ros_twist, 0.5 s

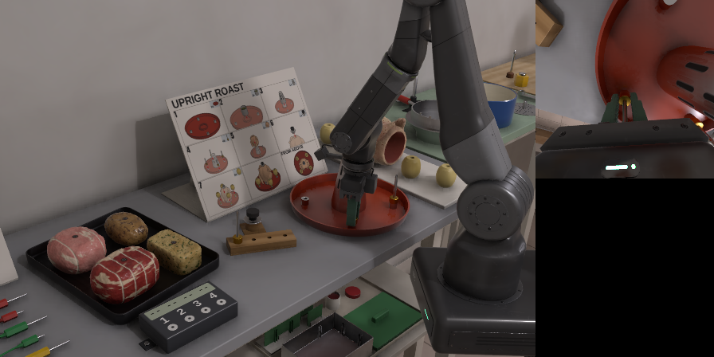R 293 -216 34, 0 0 -100, -34 -94 0, 21. Camera 485 1054 763, 0 -89 -45, -100 -2 2

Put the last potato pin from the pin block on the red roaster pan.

twist: {linear: {x: 0.001, y: -0.001, z: 0.018}, angular: {x: 0.01, y: 0.00, z: 0.04}}
gripper: {position: 0.036}
